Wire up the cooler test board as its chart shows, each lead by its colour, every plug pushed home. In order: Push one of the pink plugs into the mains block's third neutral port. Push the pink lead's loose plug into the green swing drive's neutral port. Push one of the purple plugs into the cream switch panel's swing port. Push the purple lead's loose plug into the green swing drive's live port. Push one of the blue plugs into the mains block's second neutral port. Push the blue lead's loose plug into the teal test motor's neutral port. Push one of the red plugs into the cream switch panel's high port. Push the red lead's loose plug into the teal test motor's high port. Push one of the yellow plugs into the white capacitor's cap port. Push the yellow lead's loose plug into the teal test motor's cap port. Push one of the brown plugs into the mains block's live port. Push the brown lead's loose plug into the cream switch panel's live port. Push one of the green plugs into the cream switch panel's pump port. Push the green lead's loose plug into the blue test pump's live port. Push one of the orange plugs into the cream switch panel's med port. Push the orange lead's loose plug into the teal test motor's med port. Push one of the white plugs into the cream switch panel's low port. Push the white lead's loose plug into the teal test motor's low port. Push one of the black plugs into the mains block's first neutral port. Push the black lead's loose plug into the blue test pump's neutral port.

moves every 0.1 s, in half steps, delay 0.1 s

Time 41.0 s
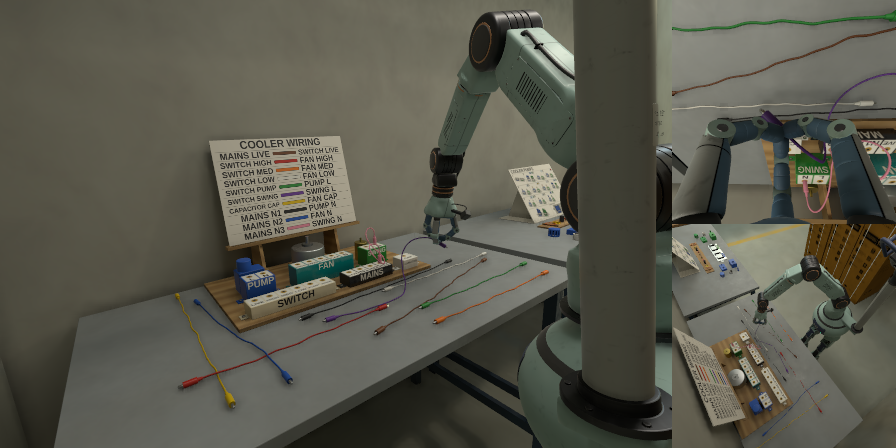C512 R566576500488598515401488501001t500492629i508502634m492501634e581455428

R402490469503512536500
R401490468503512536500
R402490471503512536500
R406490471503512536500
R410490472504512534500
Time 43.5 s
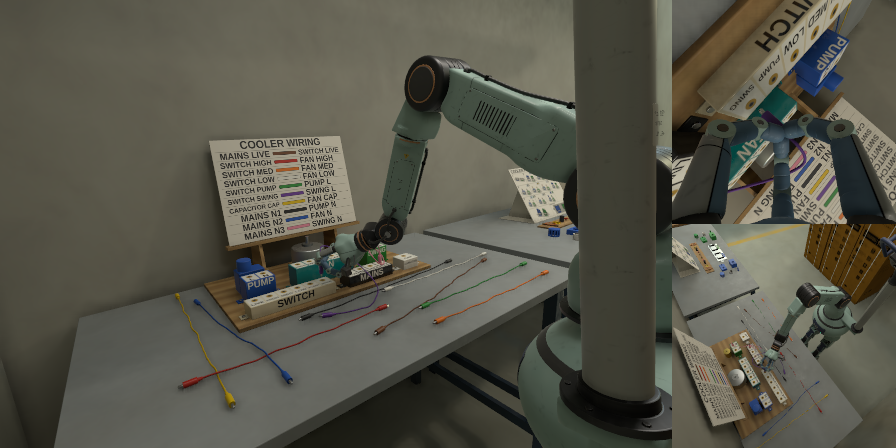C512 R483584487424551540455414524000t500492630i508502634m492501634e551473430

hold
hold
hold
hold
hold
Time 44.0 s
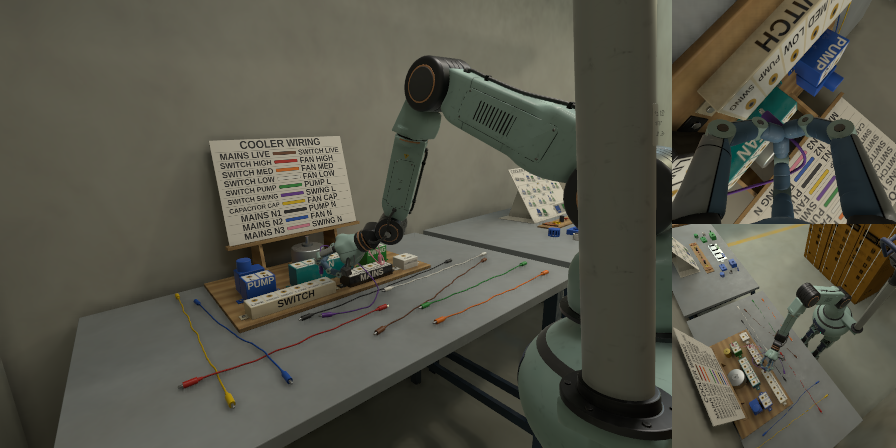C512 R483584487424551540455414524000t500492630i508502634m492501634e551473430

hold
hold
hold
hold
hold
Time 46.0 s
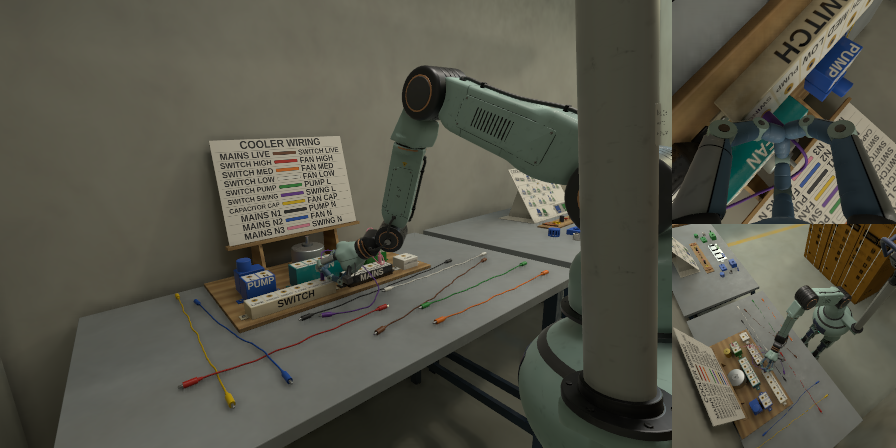C512 R484590487425552540453415523000t500493629i508504634m491503634e549477432

R500520500t500508494
Ri479488481
hold
R499514502
R499508502
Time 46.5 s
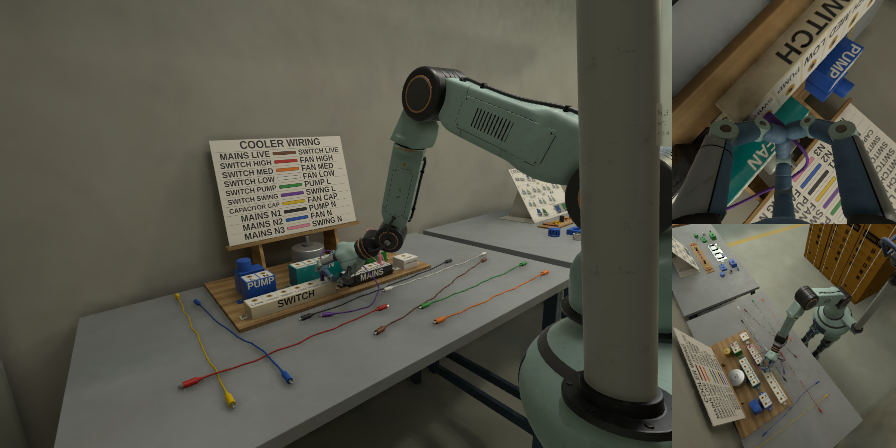C512 R484590487425552540453415523000t500494630i508505634m492504634e549478433

R499504502
R500502500
R500502500t500508494
hold
R500502500
hold
R500500500
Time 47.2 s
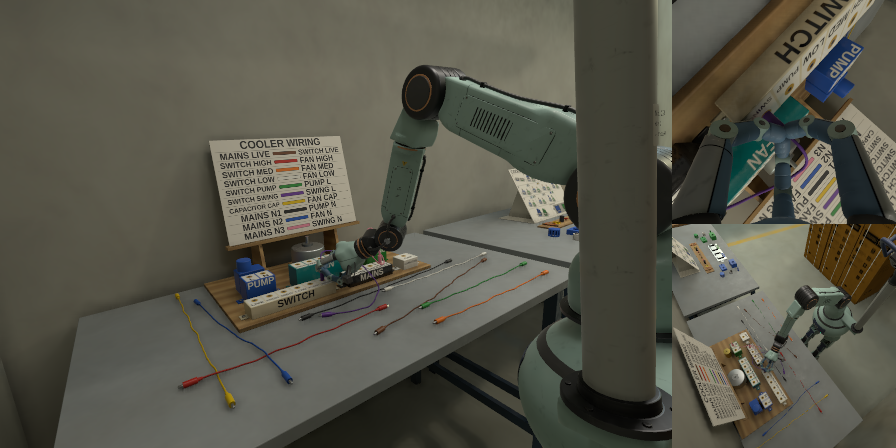C512 R484590487425553540453415524000t500493630i508503634m492503635e550477432

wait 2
Ri478489480
hold
Rt500505496i483492485m517492485
R500502500t500497500i496499493m505500493
Rt500489502i507505497m494506497
Rt500488502i509507498m492508498
R500502500t500487504i510507500m491508500
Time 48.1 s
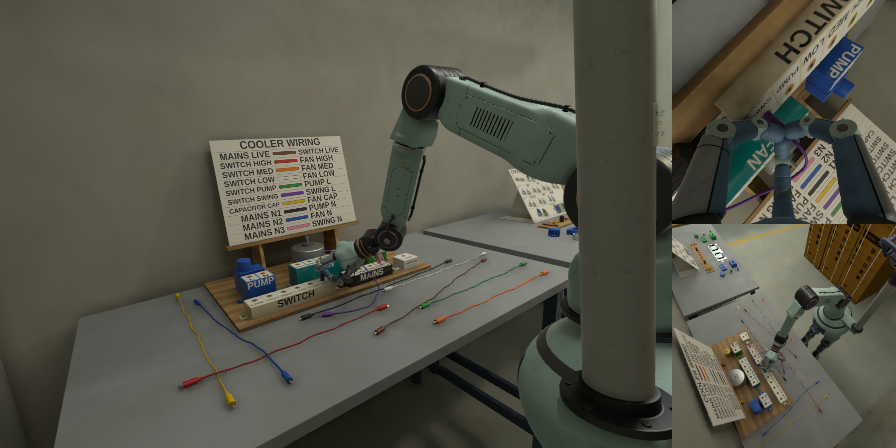C512 R484590487425553540453415524007t500489630i510505631m490505632e550477432

Rt500489504i505503501m495503501
Rt500489504
R503508499t500489504
R509500495t500489504
R518488492t500489504i499500500
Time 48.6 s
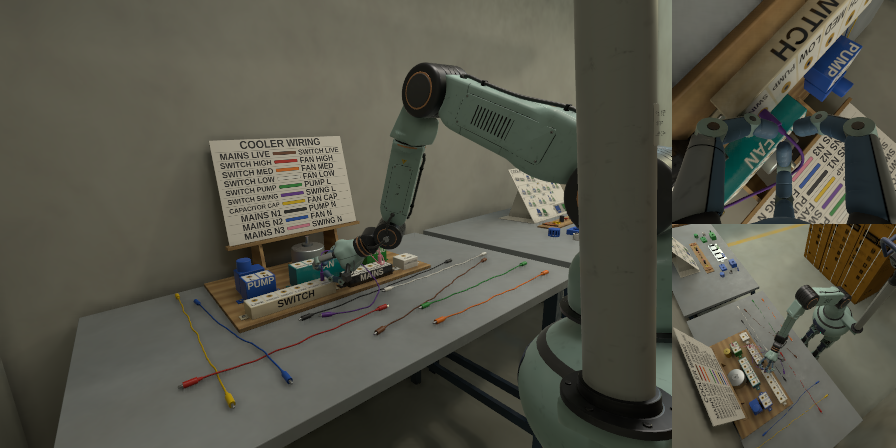C512 R484589487426554540452416524022t500483631i517510632m483510632e550475431

R532472485t500491504
R544454477
R545450475492506503500t500505499
R539458479483512506500t500508497
R528470485475518507500
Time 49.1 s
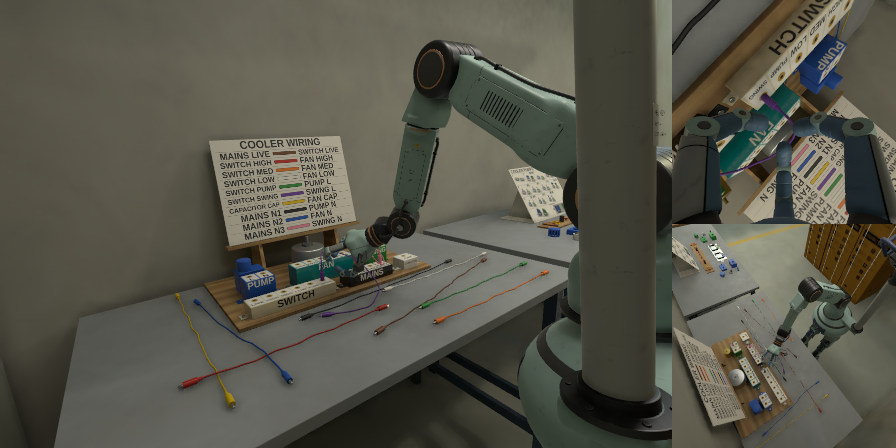C512 R493580482426554540454416527027t500474635i516510632m483510632e556466428

R517480490472522506500t500503499
R513484490469522507500
R511486489469522507500
R510492487470524505500
R508494486472524506500
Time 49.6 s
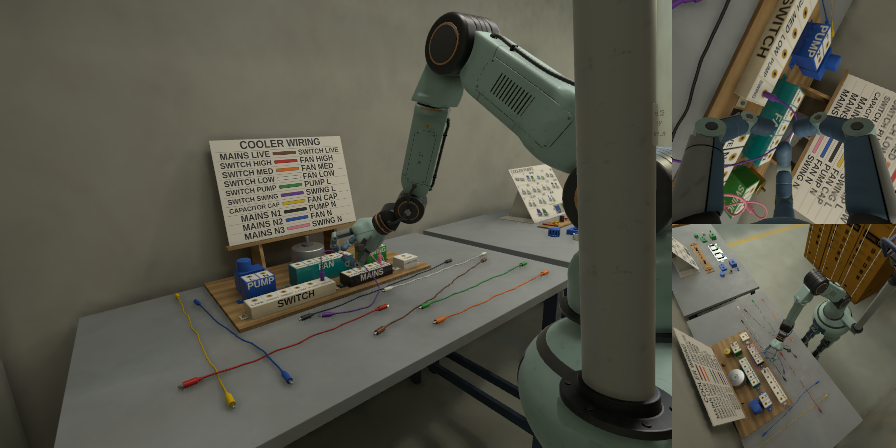C512 R499574478431560540469425559023t500480633i516510632m483510632e560456421

R507496483470522505500
R507496483470522505500
R505498483472524506500
R503500482471524503500
R503502482471524503500
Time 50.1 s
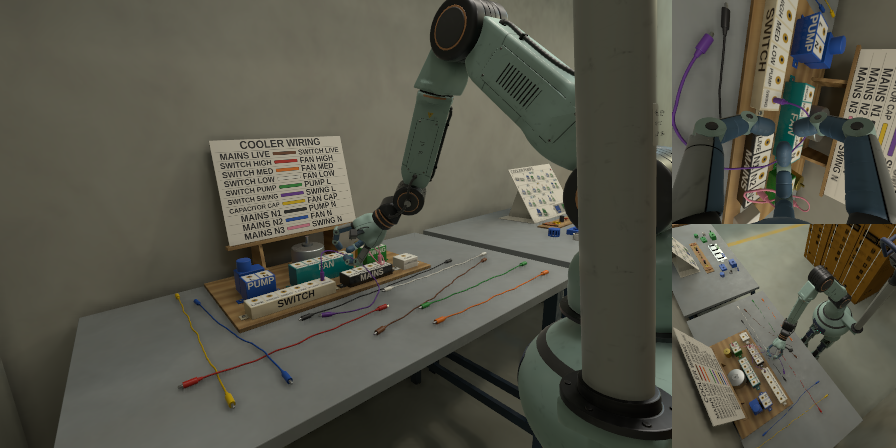C512 R500573474436567538488442580023t500480633i516510632m483510632e560453417

R503504482471524503500
R503504482471524503500
R503504482473524504500
R501506481473524504500
R501508481471524503500
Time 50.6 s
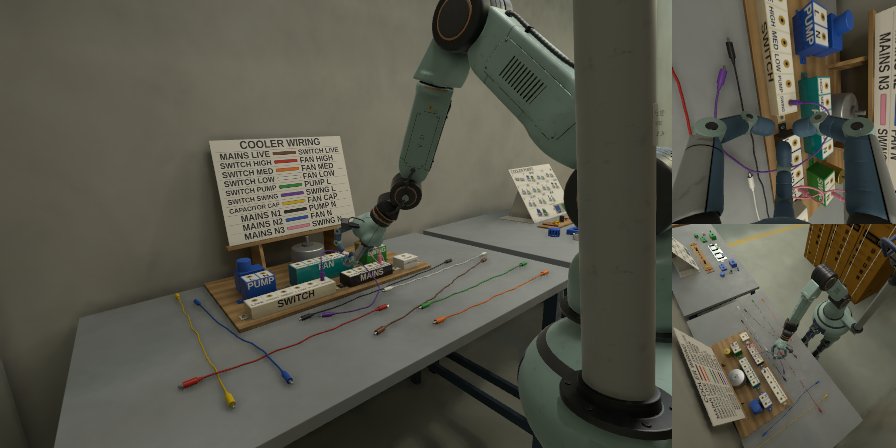C512 R501574469442574534510466593023t500480633i516510632m483510632e560450414

R501506481471524501500
R501506481471526501500
R499508482473526504500
R499510482473526504500
R499510482471526501500
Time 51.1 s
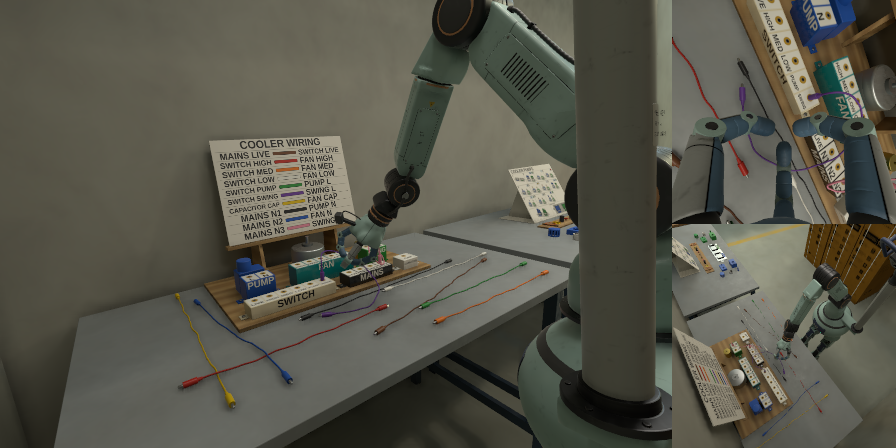C512 R502576464447581527535492593023t500480633i516510632m483510632e560449412

R498510484471526501500
R500512485471526501500
R498514484471526501500
R497514486473528502500
R496516488474528500500
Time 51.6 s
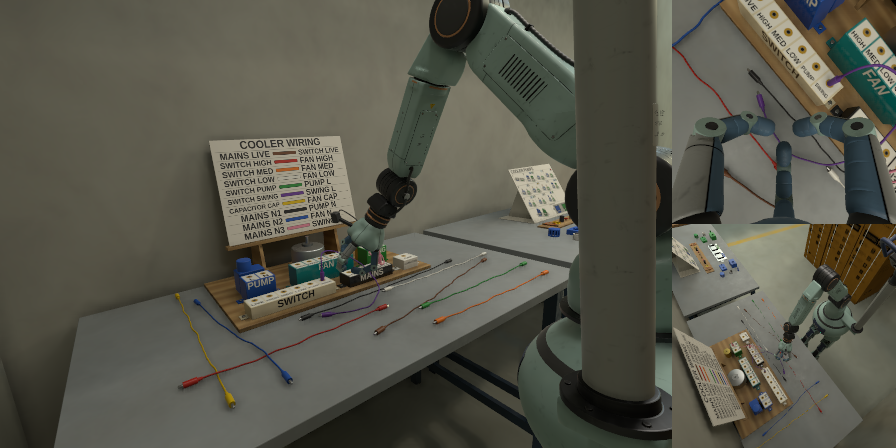C512 R501580459451586517559517579023t500480633i516510632m483510632e558451413

R494516489472528500500
R494516489473528502500
R495516491473528502500
R494518493474528500500
R494518493474528500500
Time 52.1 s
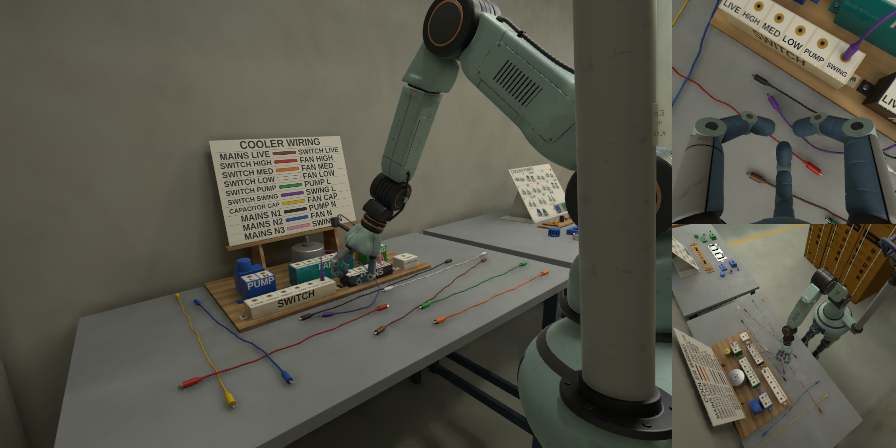C512 R500583456454588509575534557023t500480633i516510632m483510632e556453415

R491518494474530500500
R491518496476530501500
R490518498476528501500
R492518499478526502500
R492518499480524503500
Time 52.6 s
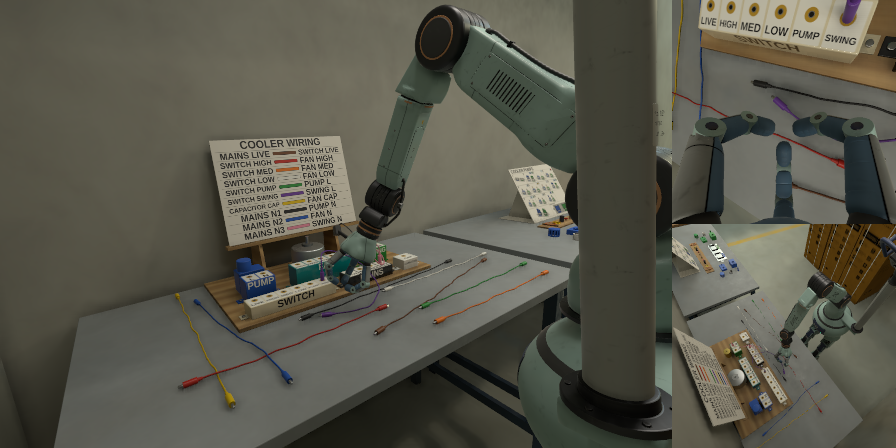C512 R497589454454589500587545521023t500480633i516510632m483510632e553459419

R490522498485518500500
R486528498491512501500
R489520500496506500500
hold
R500500500
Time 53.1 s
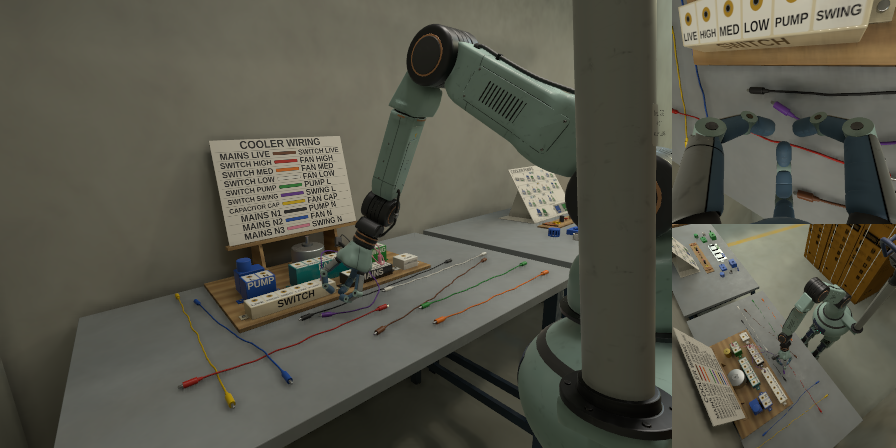C512 R494595454453588497588547505023t500480633i516510632m483510632e550463422

hold
hold
R494514500500496500500
R485532500500492500500
R480546501500488500500
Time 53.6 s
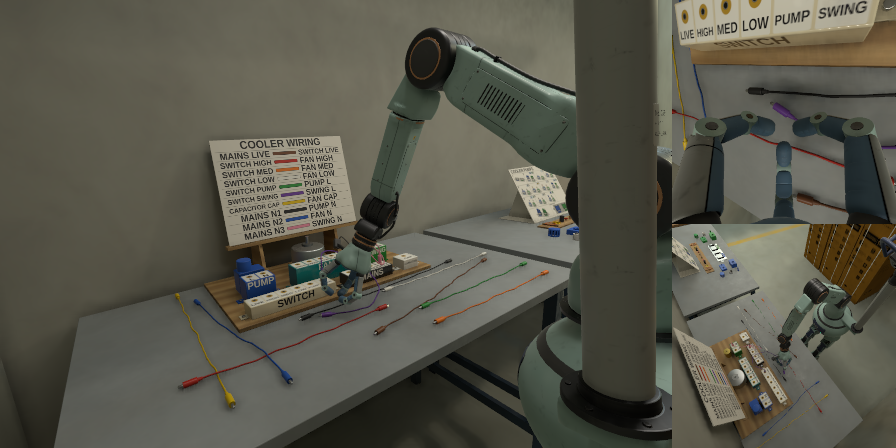C512 R494597454454588496588547507023t500480633i516510632m483510632e549464422

R481552499500486500500
R487544499
R496532500
R498516499501500503500
R500508500m500501501
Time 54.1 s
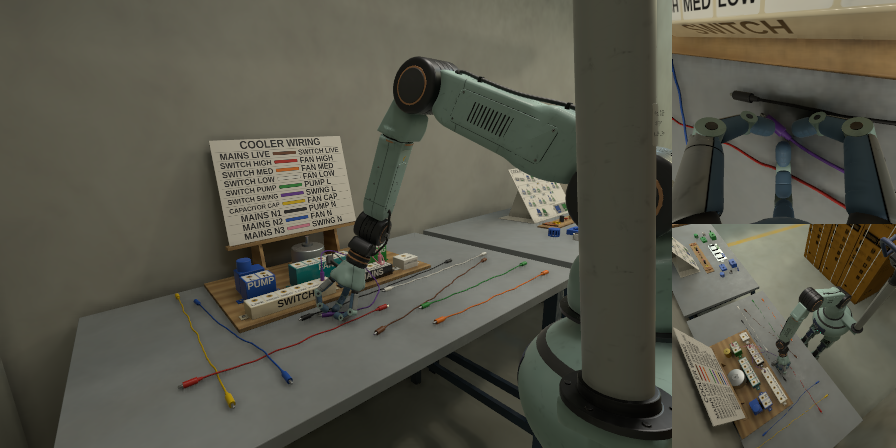C512 R490607454454588493587547514022t500480633i516509631m483508632e544475427

Rt500501500i501501502
Ri501502502m500502502
Rt500504500i498500502m502501502
Rt500505500i497499501m504499501
Rt500505500i496499501
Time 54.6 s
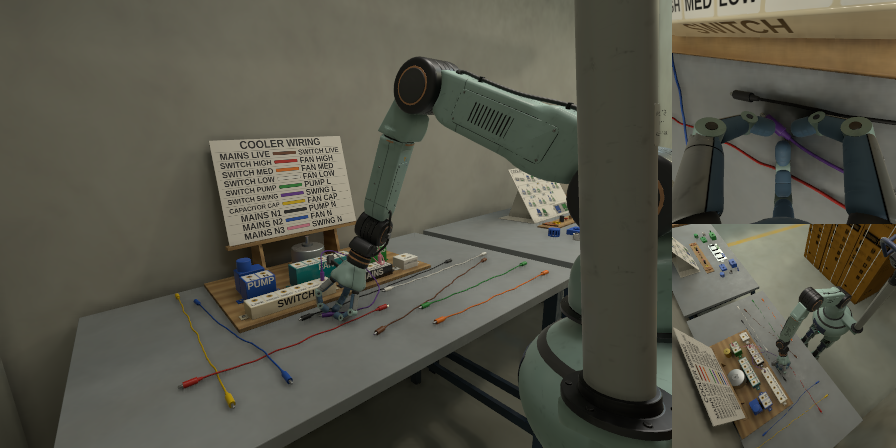C512 R490607454453588493587547514019t500481633i515508632m484508632e544475427

Ri496498500m504499500
Rt500504500i496498500m504498500
Ri496498500m504498500
Rt500499500i496498500m502499500
Ri496498500m499500500
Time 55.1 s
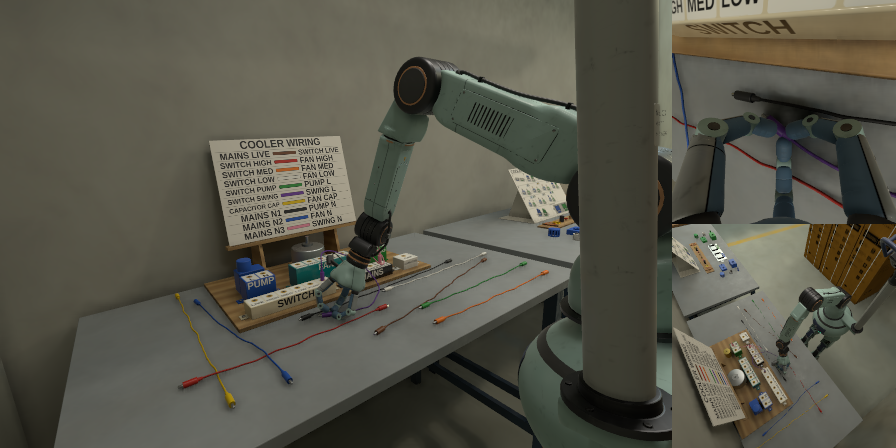C512 R490607454453588493587548514011t500483632i509505632m489506633e544475427

Ri496498500
R500508500501500498500t500504499i495498497m506498497
Rt500509496i490494491m512495492
Rt500514493i484491485m518491486
R500506500i484491484
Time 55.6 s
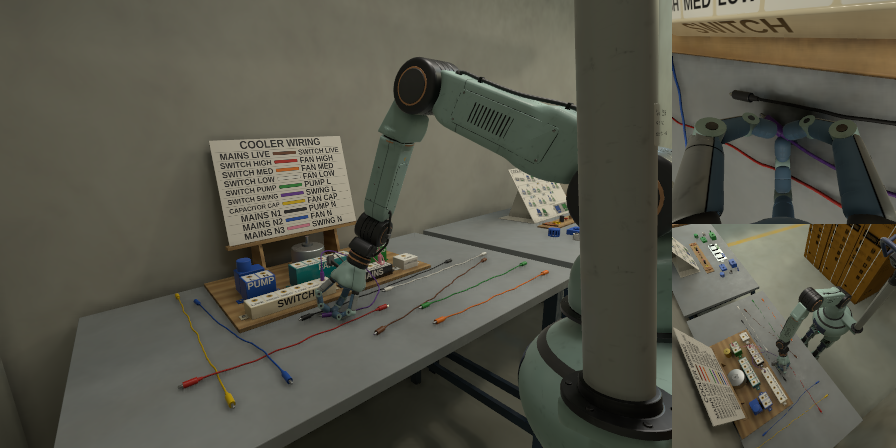C512 R490608454453588493587547514007t500485629i508503633m489504632e544475427

R500492500t500508497i483492484m518492486
R504472502502498501500t500506499i483493486
R510452502508492501500t500506498m518493486
R514438502514486502500t500505499i484494488m516494489
R516434504519480501500t500506498i483494487m516494488
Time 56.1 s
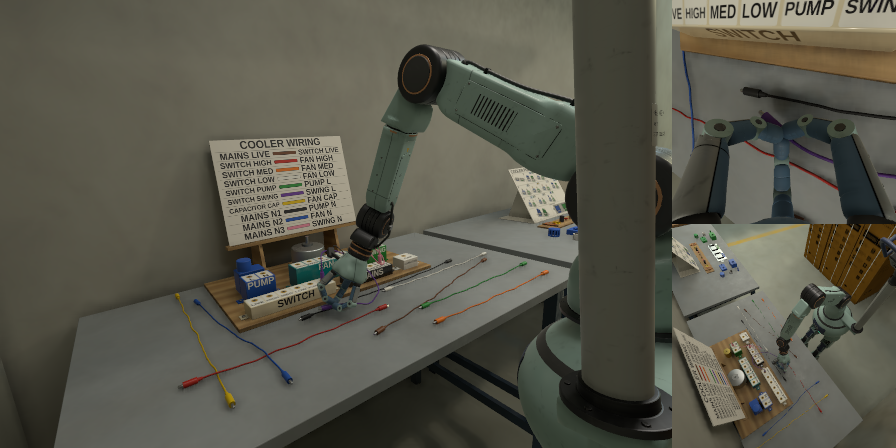C512 R492600454453588495586547520001t500491628i507501632m491502632e546470425

R517436507523476501500i483493486m517493487
R523438513528474500500t500507497i482493485m518493486
R527446519528474500500t500507496
R531452525528474500500t500508496i481492484m519492485
R536458534529474499500i480491483m519492484
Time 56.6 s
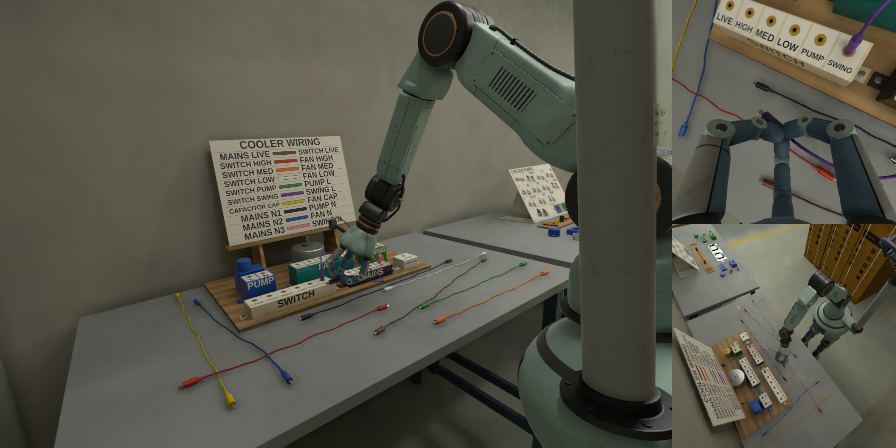C512 R498583458452588505577539550001t500491629i508501633m491502633e555456417

R538466539527476498500t500508495m520492483
R539472542529476499500t500509494i479491481m520491482
R540478544529476499500
R542484545529478497500
R541484547529478497500
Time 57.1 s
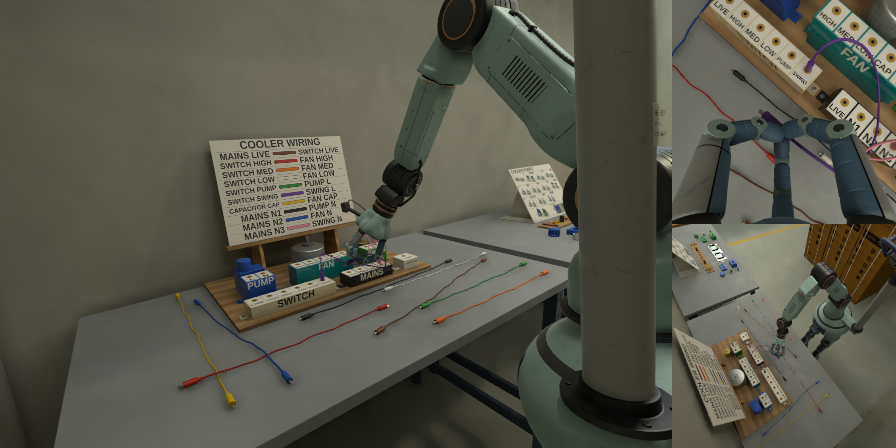C512 R509575470451586517563521575001t500491630i507501634m492502634e563450415

R540484546529478497500
R540484546530478495500
R540484546531478493500
R541484547533478494500
R540484546533480494500
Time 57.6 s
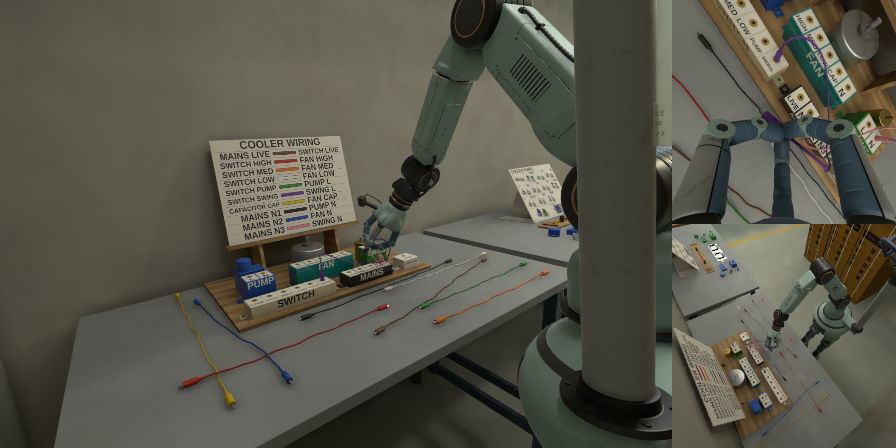C512 R520570483450581530545495589001t500491630i507501634m492502634e569448417

R540484546531480493500
R540484546532480491500
R541484547532480491500
R540484544532480491500
R538484545532480489500
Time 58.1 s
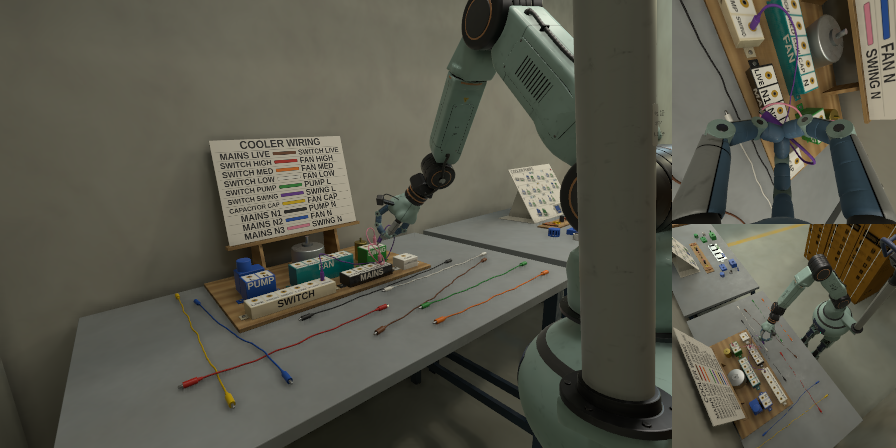C512 R531566496449574543526466590000t500491630i507501634m492502634e575448419

R536486549531482489500
R528488554531482489500
R519488560531482487500
R506492559531484487500
R495496561531484487500
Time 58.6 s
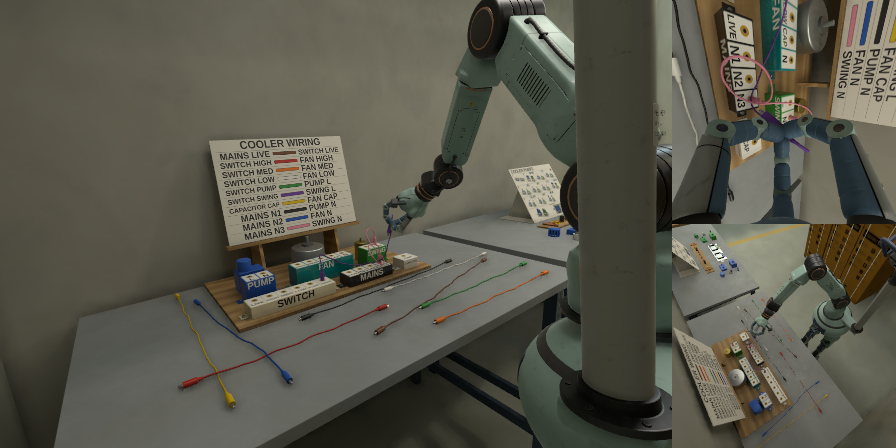C512 R539562513448565555502437578000t500491630i507501634m492502634e579452425

R482500560531484487500
R473502556531484487500
R466504553532484485500
R463506550530486484500
R458510550530486484500
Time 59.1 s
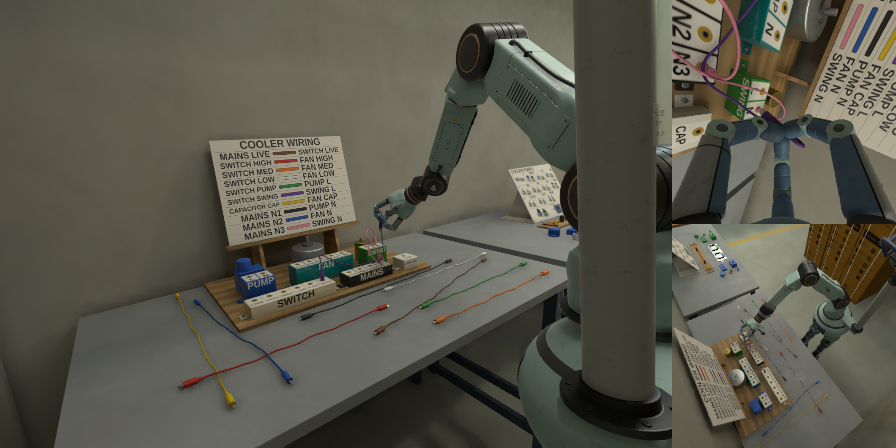C512 R532563527447557563483420558000t500491630i507501634m492502634e576460431

R454518555531486482500
R457534552520490487500
R462550547511494494500
R475554529
R489550511
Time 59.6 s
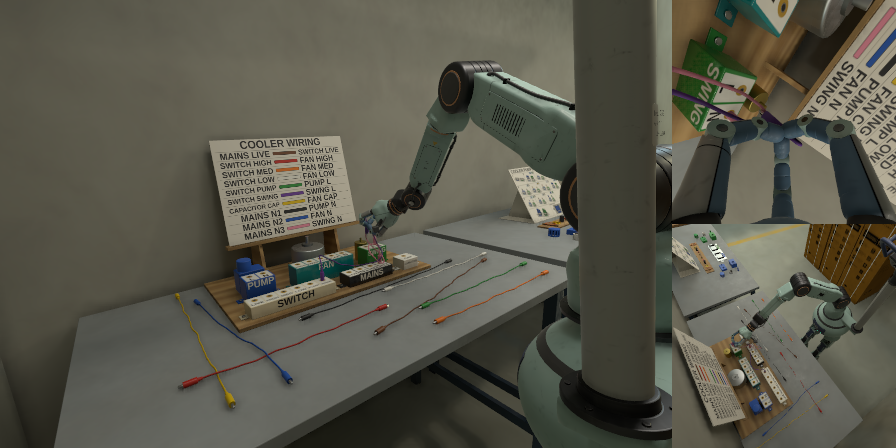C512 R521571541446551567468414540000t500492630i507501634m492502634e570474440

R497530501
hold
hold
hold
R509500489498500499500
R517502479
